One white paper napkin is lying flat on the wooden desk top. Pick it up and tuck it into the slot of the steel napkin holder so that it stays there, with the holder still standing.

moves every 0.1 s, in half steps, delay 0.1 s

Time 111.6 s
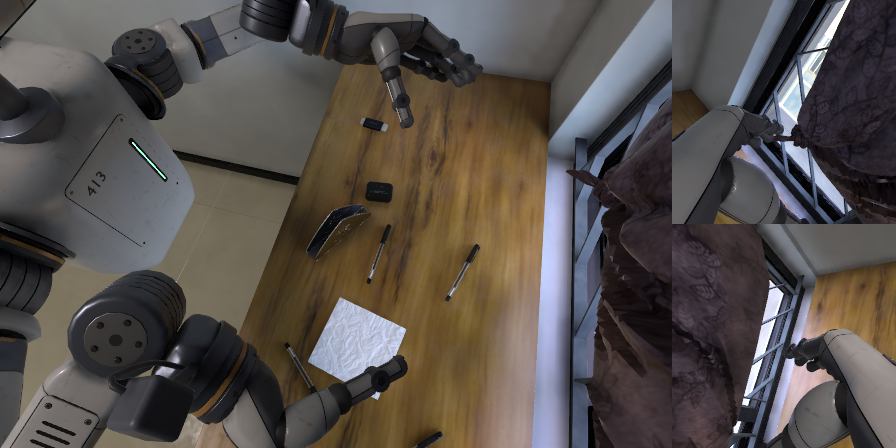C564 R505585242592537511496538408096t515488623i521606624m504606625r487607622l472604602e419584217 L524580332559542431425497434096t515512623i521394624m504394625r487393622l472396602e475598405

hold
Lm500502500
Li498500500m500519499r500511501l500502501
Li496500500m500544485r500542494l502524507
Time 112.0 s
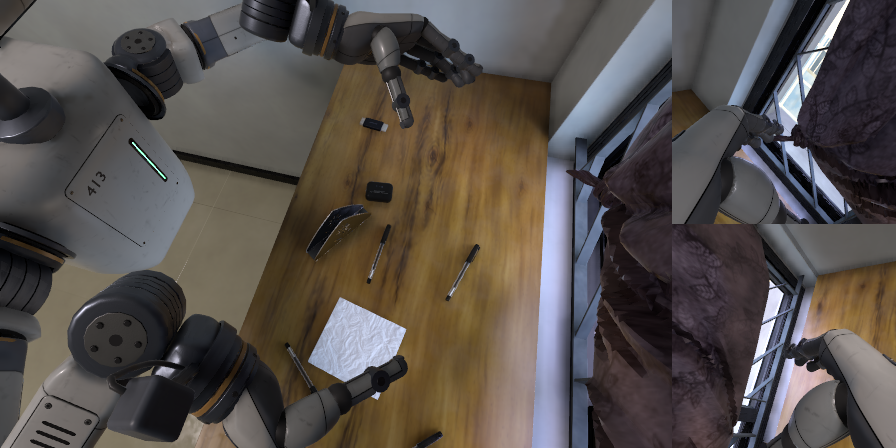C564 R505585242592537511496538408096t515488623i521606624m504606625r487607622l472604602e419584217 L524580332559542431425497434096t515512623i521394624m504396625r487394622l472396602e475598405

Li495500500m502555462r502563467l506554496
Lm502540457r503550448l507561468
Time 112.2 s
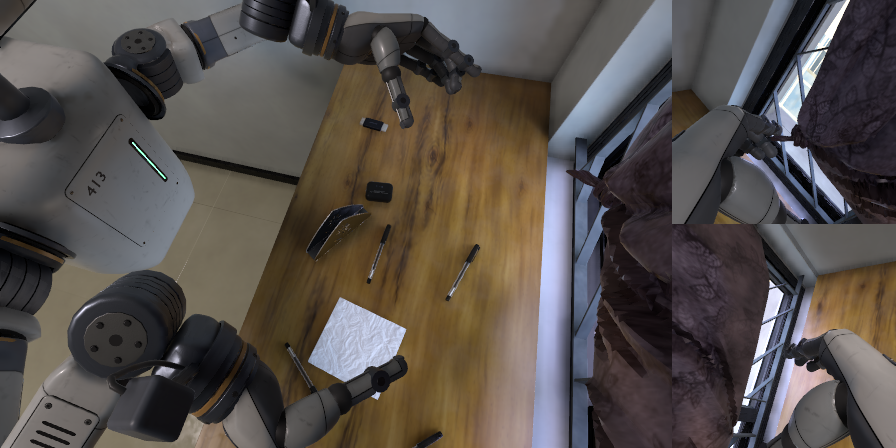C564 R505585242592537511496538408096t515488623i521606624m504606625r487607622l472604602e419584217 L524580332559542431425497434086t515512623i518395624m504429617r487424620l473412608e475598405

Li498500500m502517470l505538455
Lm501504487l501511465
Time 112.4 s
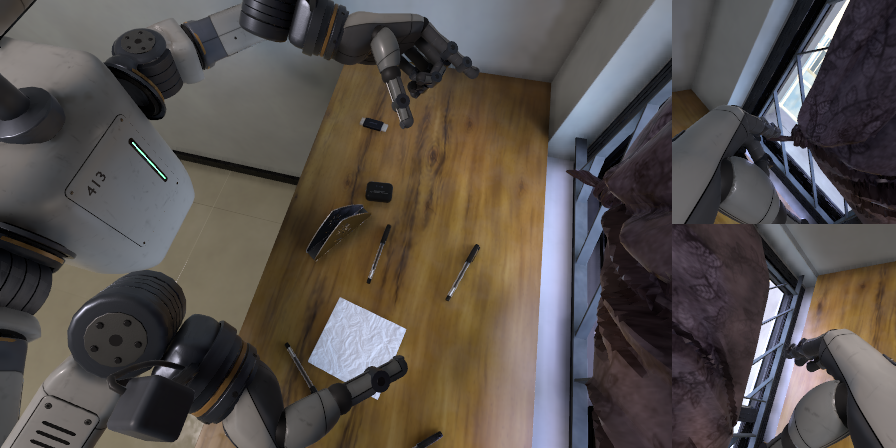C564 R505585242592537511496538408096t515488623i521606624m504606625r487607622l472604602e419584217 L524580332559542431425497434072t515512623i516396624m506455585r490460580l478459586e475598405

Lm500501494l500500486
Lt500499500i500501500m500500495r500499495l500498494
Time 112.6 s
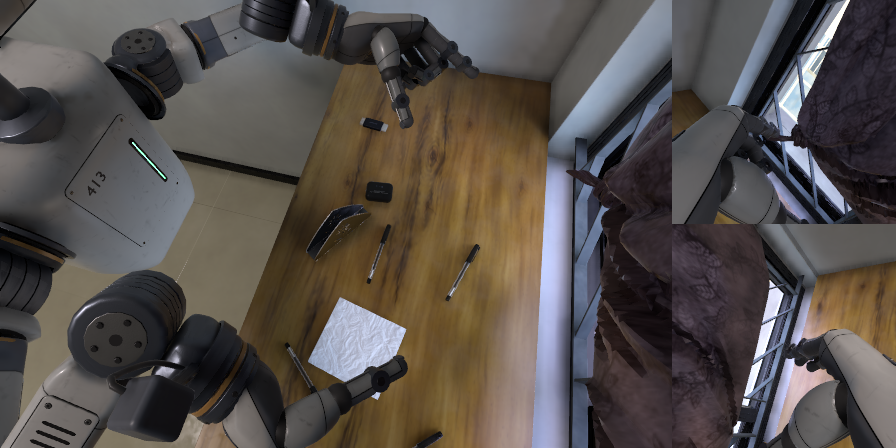C564 R505585242592537511496538408096t515488623i521606624m504606625r487607622l472604602e419584217 L524580332559542431425497434072t515512623i515395624m506456578r490460571l478462564e475598405

L496512491504506500500t500488501i500511501
L490534478509514501500t500486501i500513501
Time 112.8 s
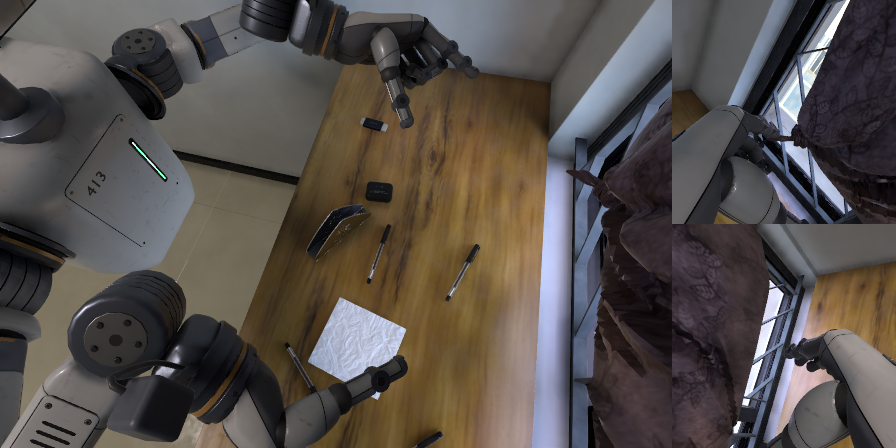C564 R505585242592537511496538408096t515488623i521606624m504606625r487607622l472604602e419584217 L524581332558542430424497435070t515511623i515396624m506456575r490460568l478461561e475598405

L484552468513522501500t500485501i500515501r500500499
L481562460518528502500t500487500i500514500
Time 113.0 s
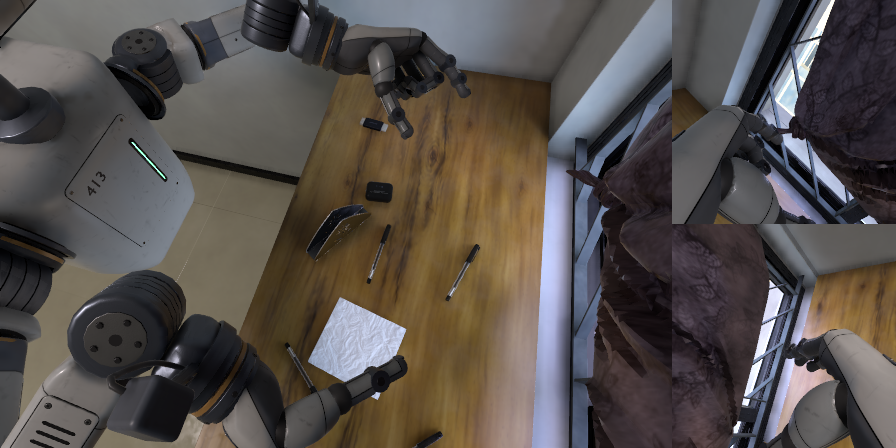C564 R505585242592537511496538408096t515488623i521606624m504606625r487607622l472604602e419584217 L522585328553545429420500440054t515500624i516407625m506456574r490459566l478461560e475599405

L479566455520530501500t500487500i500513500
L479568455520530503500t500492500i500506500l500500499
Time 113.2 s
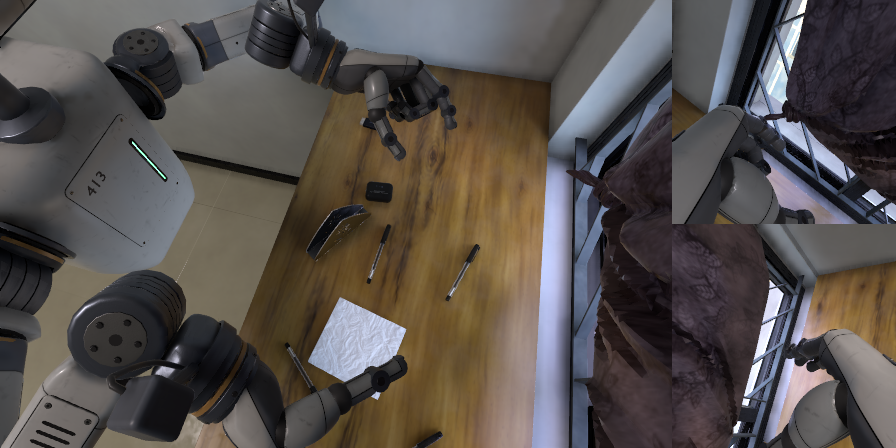C564 R505585242592537511496538408096t515488623i521606624m504606625r487607622l472604602e419584217 L520593324545551427414503449041t515492624i516416625m506456574r490460566l478460560e474602406

L476568453520530503500t501478497i501520497m500500497r500500497l500500498e499516498
L476570453520530501500t500495500i500507500m500500499r500500499l501500500e500514496
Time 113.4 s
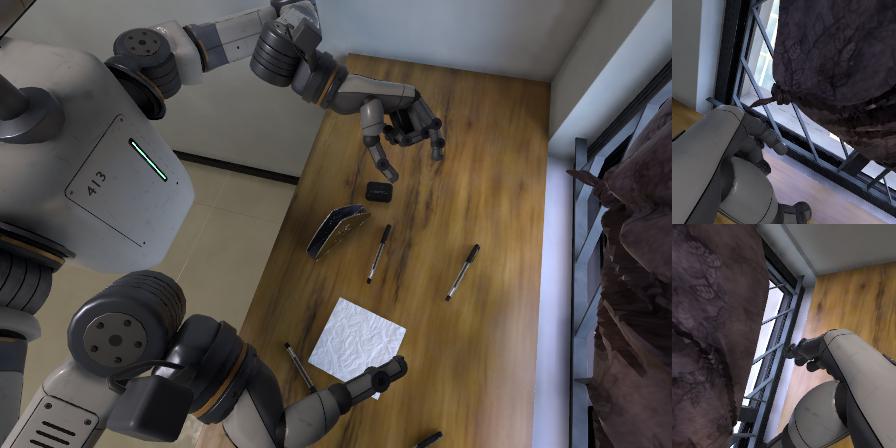C564 R505585242592537511496538408096t515488623i521606624m504606625r487607622l472604602e419584217 L517601319536557426409506460033t515486624i516421625m506456574r490460566l478460559e474604406

L477568455520530501500t501481496i502520496m500500498r500500498l501500498
L474568454520530503500t499509501i499491501m500500502r500500502l500500501
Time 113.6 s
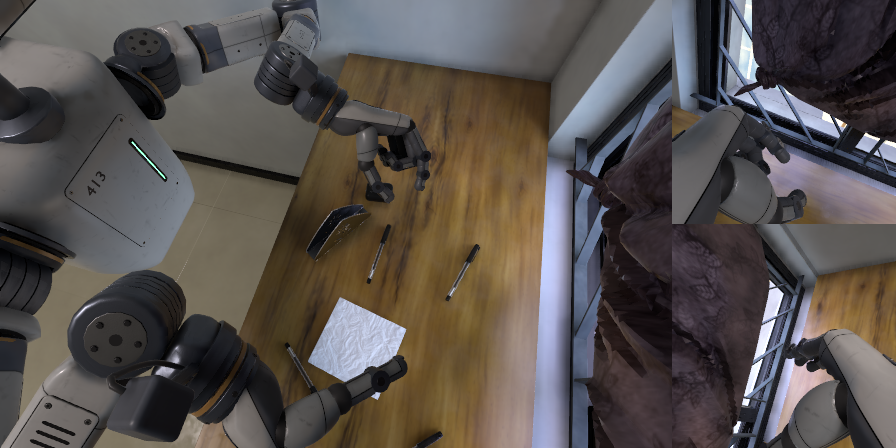C564 R505586242592537511496538408096t515488623i521606624m504606625r487607622l472604602e419584217 L514608314528563427405508471019t516477624i516431624m506456572r490460565l479460559e474606405

L474568454520530503500i499489501
L474570454520530501500t499512502
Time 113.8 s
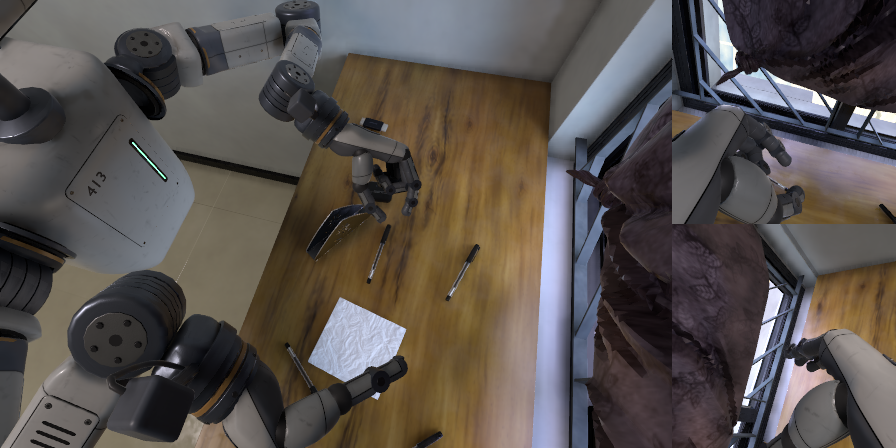C564 R505585242592537511496538408096t515488623i521606624m504606625r487607622l472604602e419584217 L511616308519569430402509483018t515477623i516431624m506457573r490460565l479461559e475608403

L475568456520530501500
L474568454520530501500
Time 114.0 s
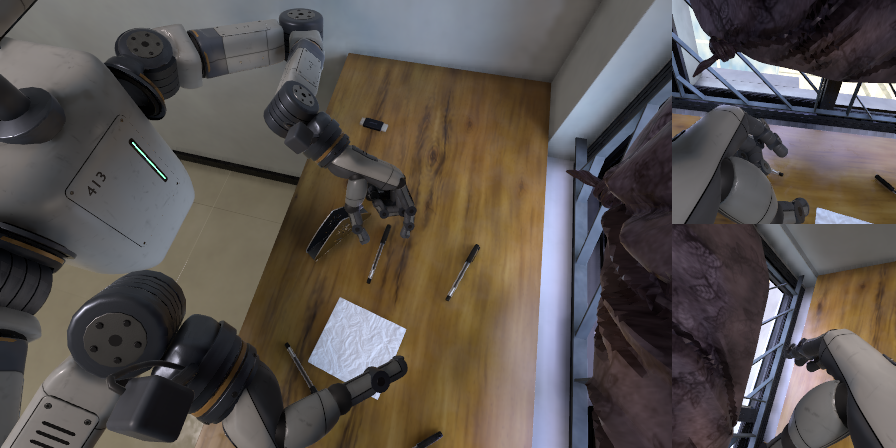C564 R505585242592537511496538408096t515488623i521606624m504606625r487607622l472604602e419584217 L508624304511574434401509495030t515484624i515422625m506456574r490460566l478460560e476611401

L476570453520528503500
L476568453520528503500e514510463
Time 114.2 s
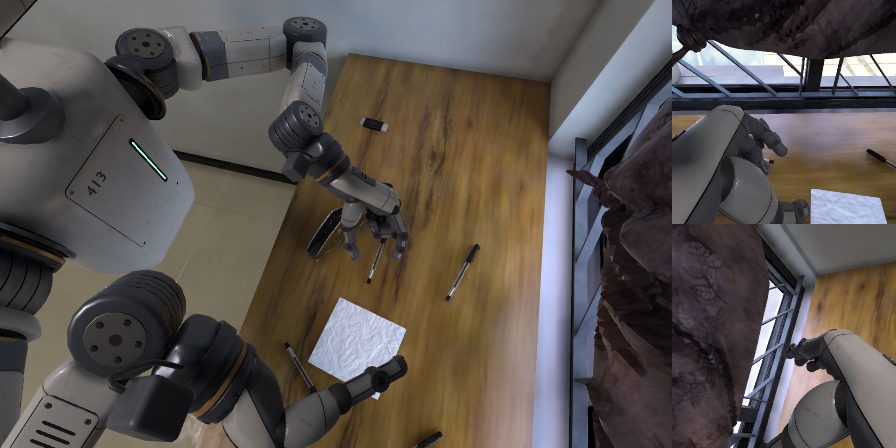C564 R505585242592537511496538408096t515488623i521606624m504606625r487607622l472604602e419584217 L505632299503579439401509507031t515485625i515422625m506456574r490460566l478460560e477613398

L476566453518530502500e513506461
L476568453520530501500
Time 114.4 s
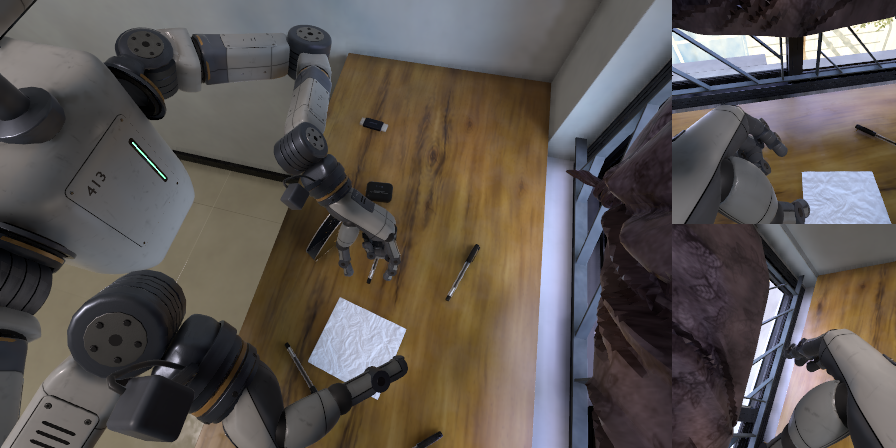C564 R505585242592537511496538408096t515488623i521606624m504606625r487607622l472604602e419584217 L502640294495584445402506518031t515485625i515422625m506456574r490460566l478460560e478614393

L476566453520528501500
L477560457516526503500
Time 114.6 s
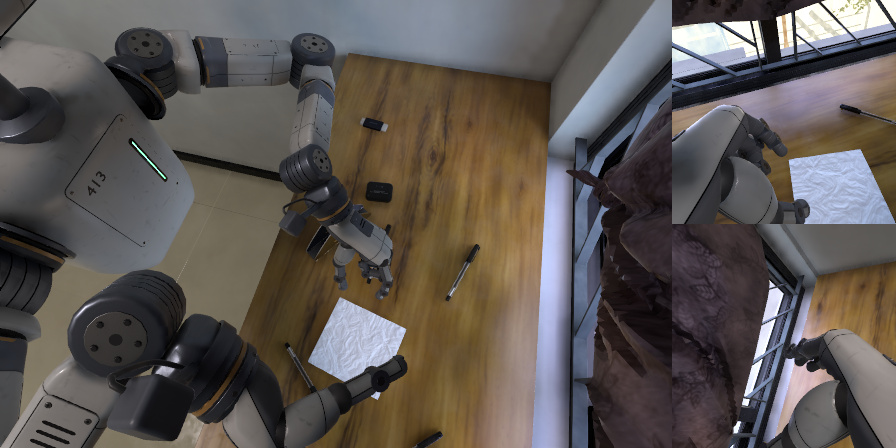C564 R505585242592537511496538408096t515488623i521606624m504606625r487607622l472604602e419584217 L499647289489588453405504530031t515485625i515422625m506456574r490460566l478460560e480616389

L481550467513522501500
L486540473511516502500
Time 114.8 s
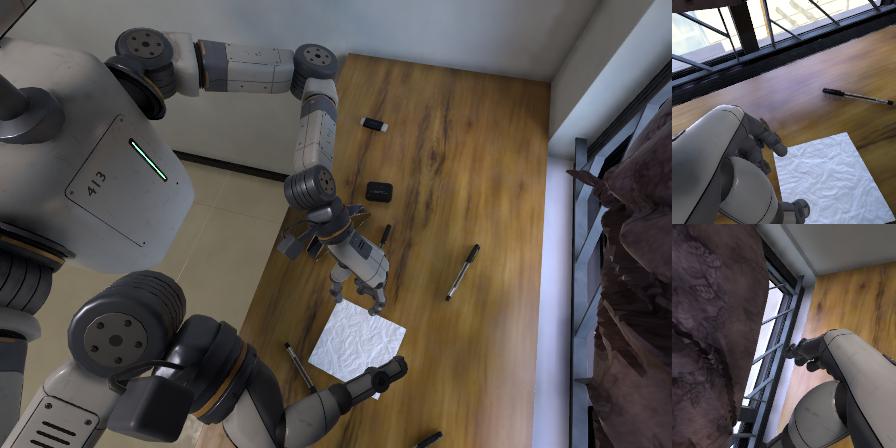C564 R505585242592537511496538408096t515488623i521606624m504606625r487607622l472604602e419584217 L497654284484590460408501539031t515485625i515422625m506456574r490460566l478460560e481617384

L491524482507510502500
L495510493
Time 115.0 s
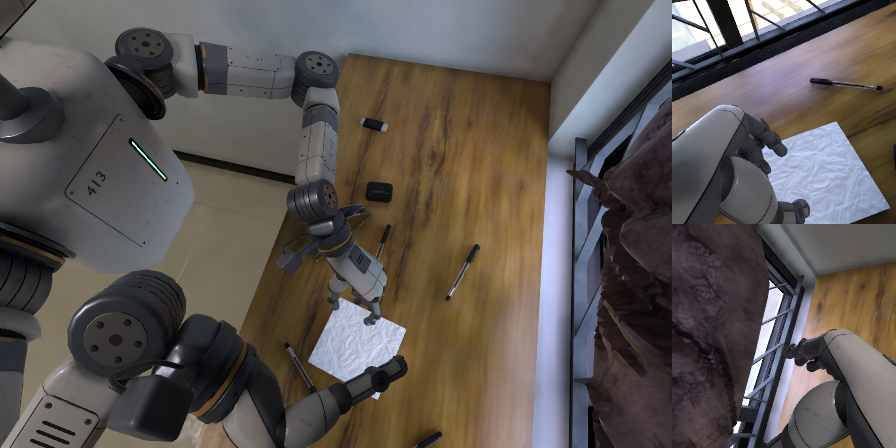C564 R505585242592537511496538408096t515488623i521606624m504606625r487607622l472604602e419584217 L495658282481591464410499544031t515485625i515422625m506456574r490460566l478460560e481618380

hold
hold
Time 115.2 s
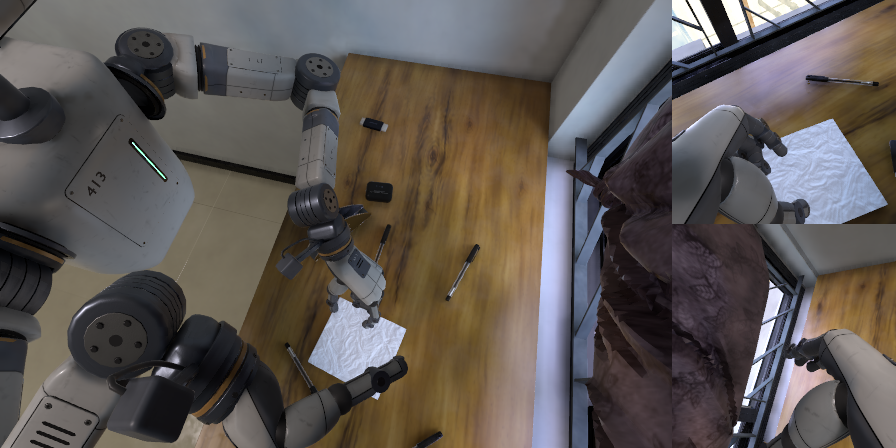C564 R505585242592537511496538408096t515488623i521606624m504606625r487607622l472604602e419584217 L495658282481592465411498545031t515485625i515422625m506456574r490460566l478460560e481619379

L499502498
L492520490
L485540482
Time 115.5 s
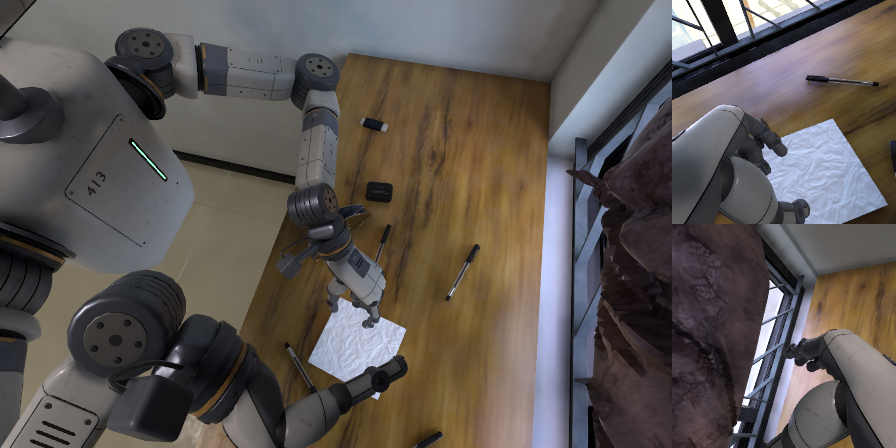C564 R505585242592537511496538408096t515488623i521606624m504606625r487607622l472604602e419584217 L495659281481592465411499545031t515485625i515422625m506456574r490460566l478460560e481619379

L483548477502502499500
L481548477e493522477
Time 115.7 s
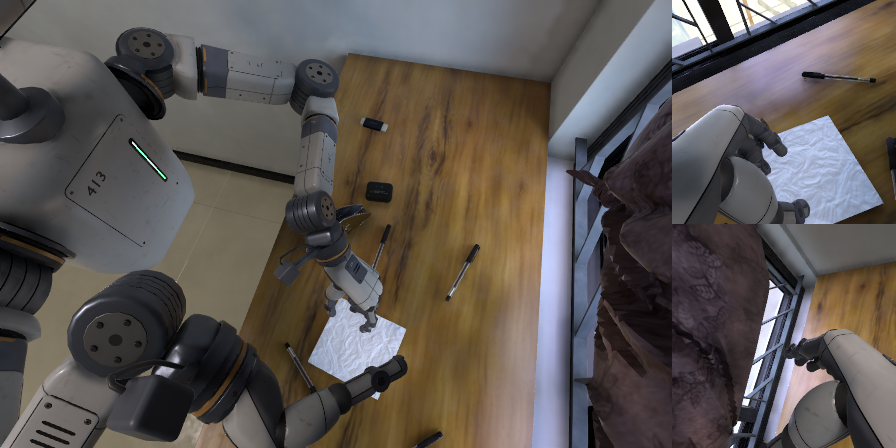C564 R505585242592537511496538408096t515488623i521606624m504606625r487607622l472604602e419584217 L493663280481592465411498545031t515485625i515422625m506456574r490460566l478460560e480621377

L485544484e492520484
L490536491e492518490
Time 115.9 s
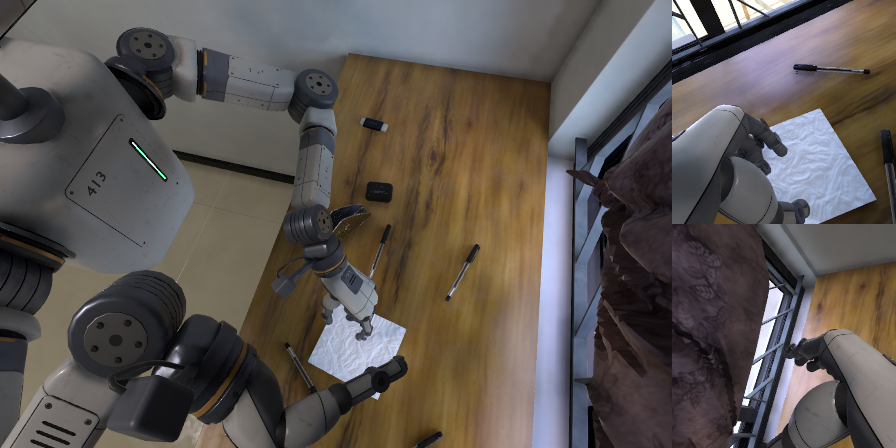C564 R505586242592537511496538408096t515488623i521606624m504606625r487607622l472604602e419584217 L491668277481592466411498546031t515485625i515422625m506456574r490460566l478460560e480624374

L496532495e492516495
L497530497e492514497
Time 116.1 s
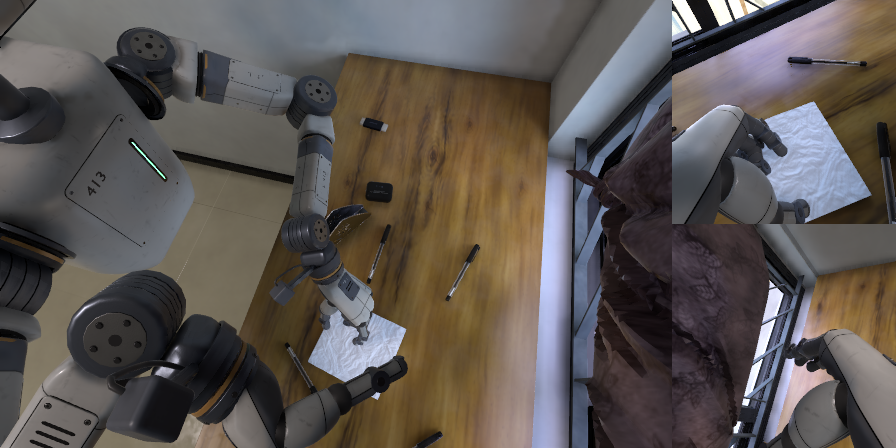C564 R505585242592537511496538408096t515488623i521606624m504606625r487607622l472604602e419584217 L490672276481592466411498546031t515485625i515422625m506456574r490460566l478460560e479626373

L499526498e493512498
L500520500e496508500
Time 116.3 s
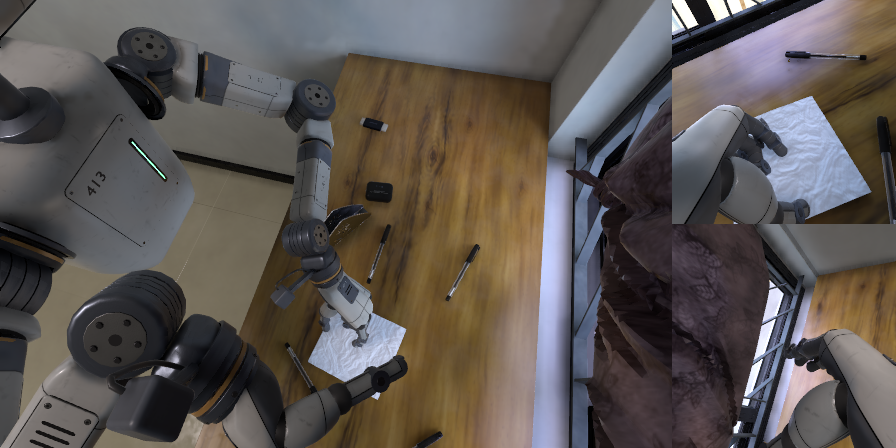C564 R505585242592537511496538408096t515488623i521606624m504606625r487607622l472604602e419584217 L490675275481592466411498546031t515485625i515422625m506456574r490460566l478460560e478627372

L501512502
hold
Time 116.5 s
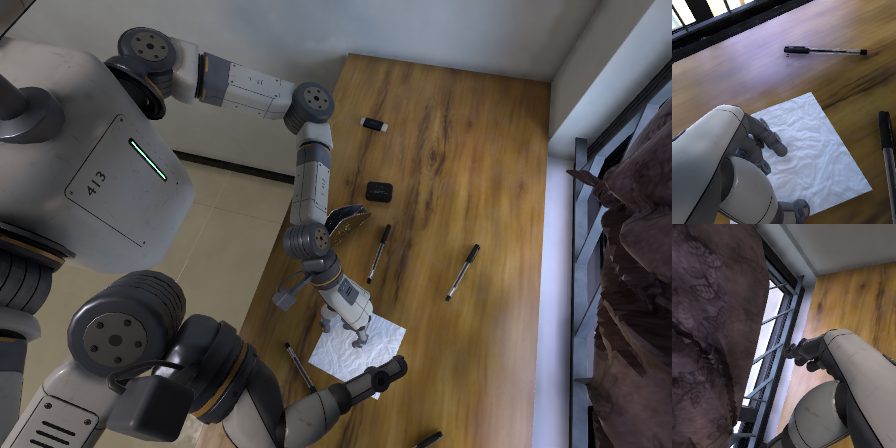C564 R505585242592537511496538408096t515488623i521606624m504606625r487607622l472604602e419584217 L490678275481592465411498546031t515485625i515422625m506456574r490460566l478460560e477628372

hold
L500506500t500493500i499505500
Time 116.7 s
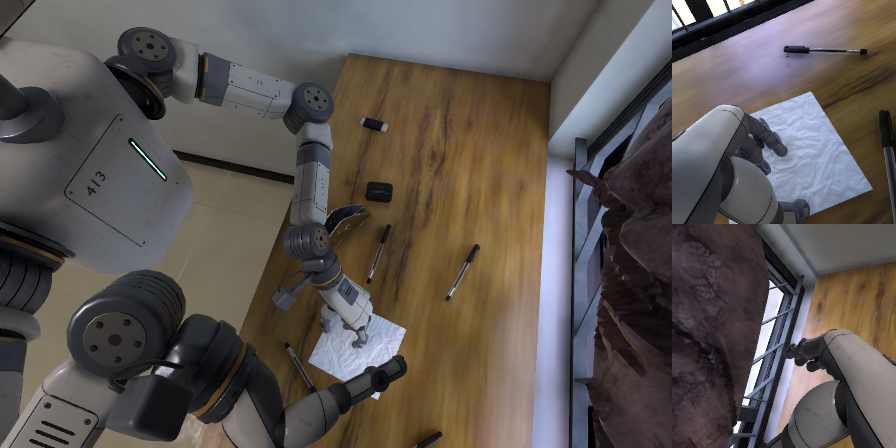C564 R505585242592537511496538408096t515488623i521606624m504606625r487607622l472604602e419584217 L490678275481592465411499546031t515485625i515422625m506456574r490460566l478460560e477628372

L498510501
Li500504500
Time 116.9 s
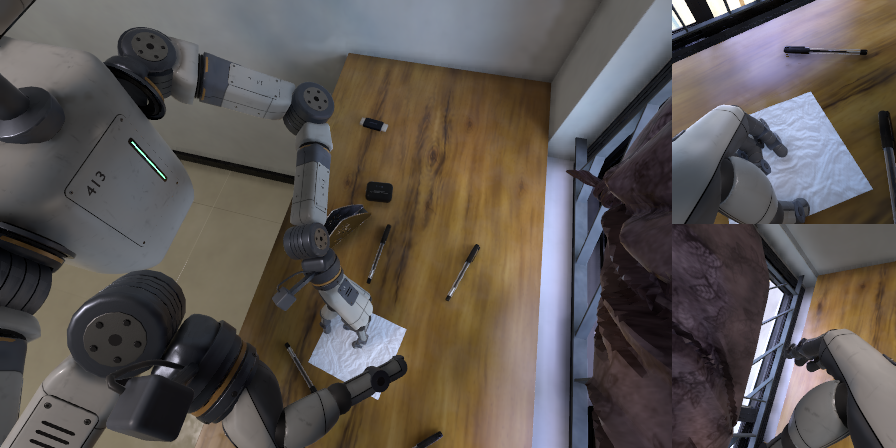C564 R505585242592537511496538408096t515488623i521606624m504606625r487607622l472604602e419584217 L490678275481592465411499546028t515482625i515423625m506456574r490460566l478460560e477629372

Lt500494499i500505500
L499512503
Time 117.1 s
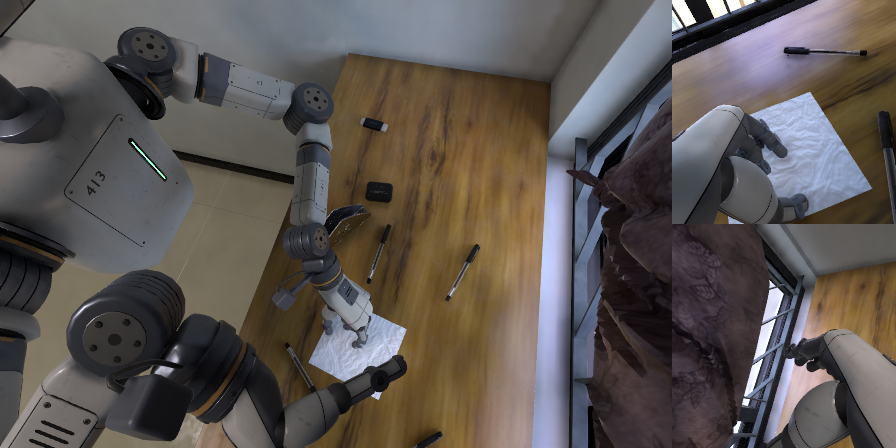C564 R505585243592537511496538408096t515488623i521606624m504606625r487607622l472604602e419584217 L490678275481592465411500546025t515480625i515423625m506456574r490460566l478460560e477629372

Lt499495500
Li500505500
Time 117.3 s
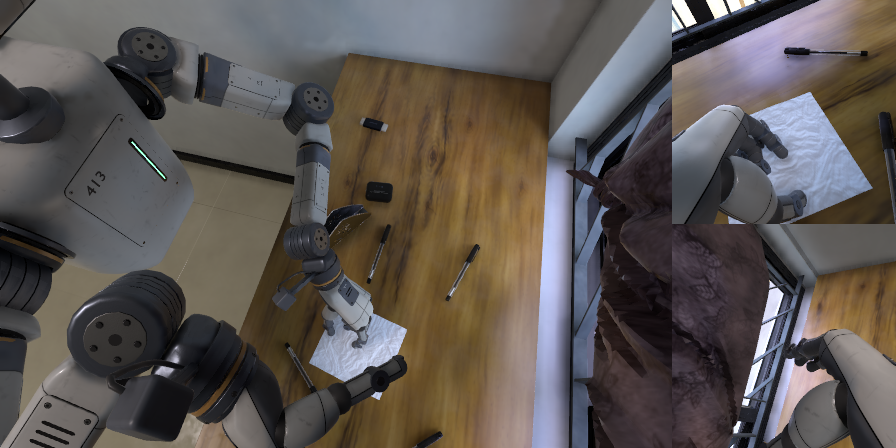C564 R505585242592537511496538408096t515488623i521606624m504606625r487607622l472604602e419584217 L490678275482592464411500546020t515476624i515424625m506456574r490460566l478460560e477629372

Lt500497500
Lt500496500i500506500
Lt500495500
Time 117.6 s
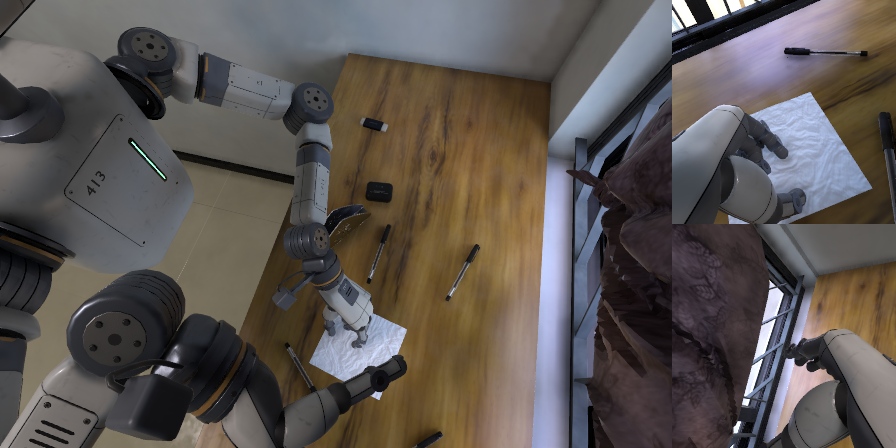C564 R505585243592537511496538408096t515488623i521606624m504606625r487607622l472604602e419584217 L490678275482592464411500546019t515475625i515425626m506456574r490460566l478460560e477629372

Li500506500
Lt500496500i500507500
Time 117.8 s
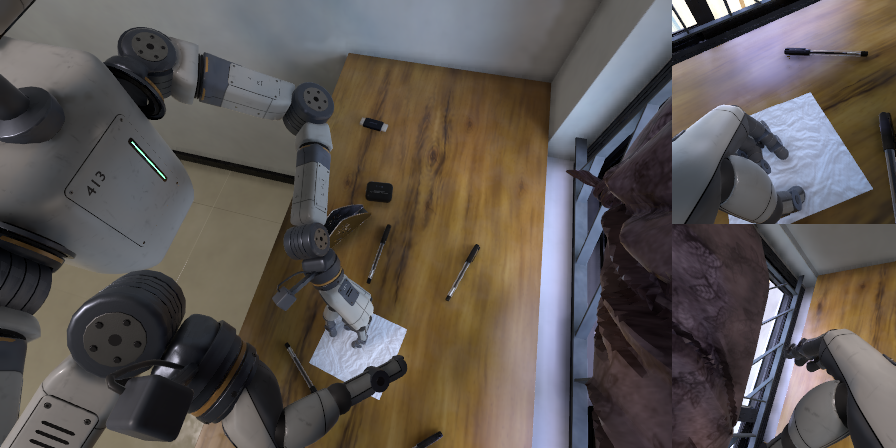C564 R505585242592537511496538408096t515488623i521606624m504606625r487607622l472604602e419584217 L490678275482592464411500546016t515472625i515425626m506456574r490460566l478460560e477629372

Lt499496500
Lt500496500i500508499
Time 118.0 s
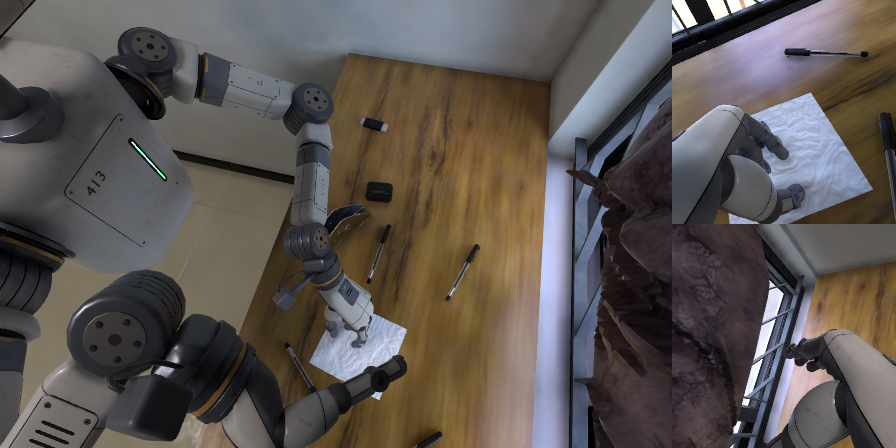C564 R505585242592537511496538408096t515488623i521606624m504606625r487607622l472604602e419584217 L491678275482592464411500546014t516470625i515426626m506456574r490460566l478460560e477629372

Lt500496500i500510499
Lt500496500
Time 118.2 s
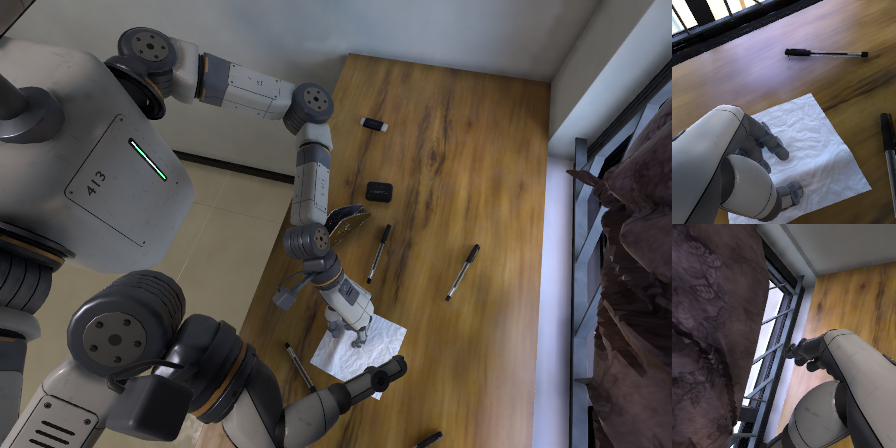C564 R505585242592537511496538408096t515488623i521606624m504606625r487607622l472604602e419584217 L491678275482592464411500545011t515467625i515427626m506456574r490460566l478460560e477629372

Lt500495500
Lt499495500i500508500
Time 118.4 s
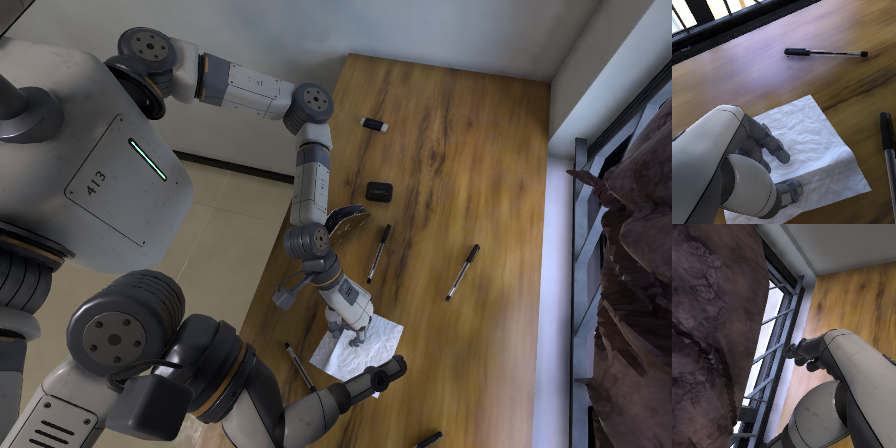C564 R505585243592537511496538408096t515488623i521606624m504606625r487607622l472604602e419584217 L490678275482592464411500546007t515465625i515431626m506456574r490460566l478460560e477629372

Lt499495499i500508499
Lt500495500i501509499
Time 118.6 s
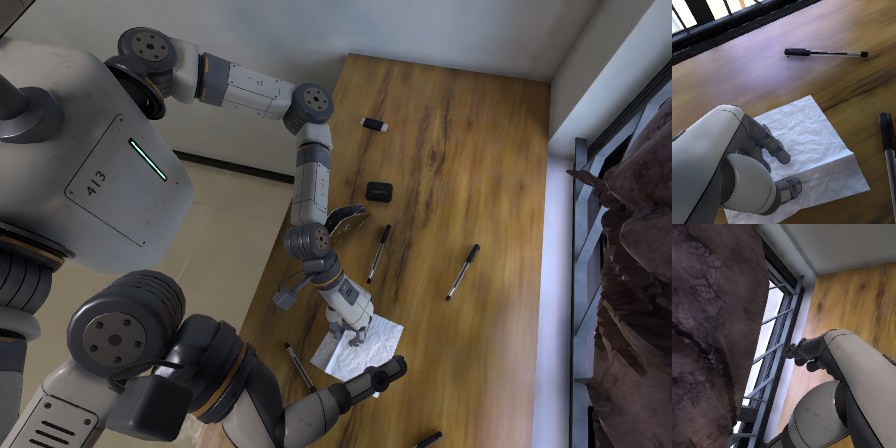C564 R505585242592537511496538408096t515488623i521606624m504606625r487607622l472604602e419584217 L491678275482592464411500546003t515462625i515432626m506456574r490460566l478460560e477629372

Lt500494500i501510499
hold
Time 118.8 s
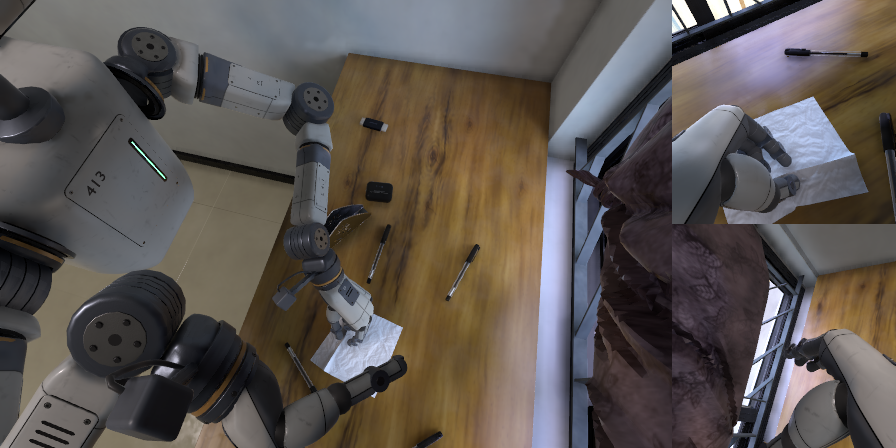C564 R505585242592537511496538408096t515488623i521606624m504606625r487607622l472604602e419584217 L491678275482592464411500546000t515459624i515435626m506456574r490460566l478460560e477629372

Lt500496500i500507500
Lt500497500i501507500
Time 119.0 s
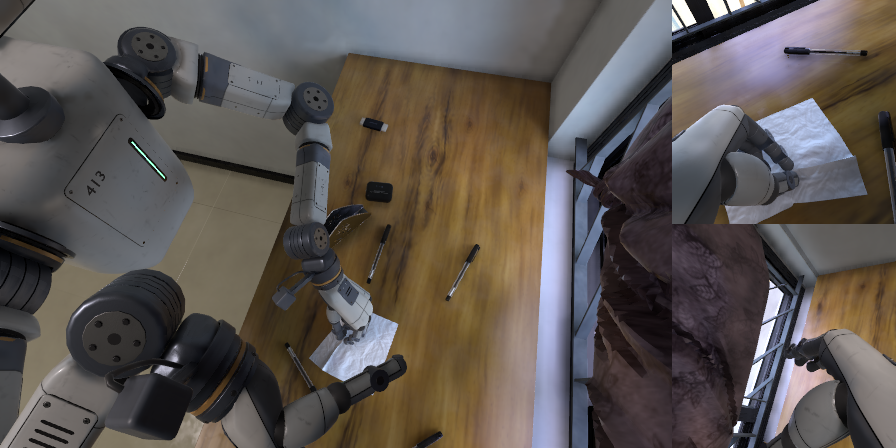C564 R505585243592537511496538408096t515488623i521606624m504606625r487607622l472604602e419584217 L490678275481592465411500546000t515456625i516441626m506456574r490460566l478460560e477629372

Lt500498499
Lt500491497i501511497m500500499r500500499l501500499
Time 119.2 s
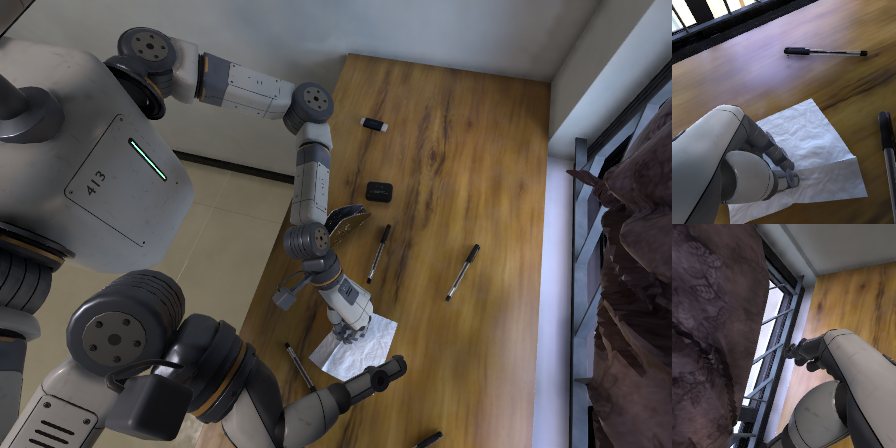C564 R505585243592537511496538408096t515488623i521606624m504606625r487607622l472604602e419584217 L490678275481592465411500546000t515456625i516443627m506456574r490460566l478460560e477629372

Lt500485495i502517494m500500497r500500497l501500497
Lt501481493i503521492
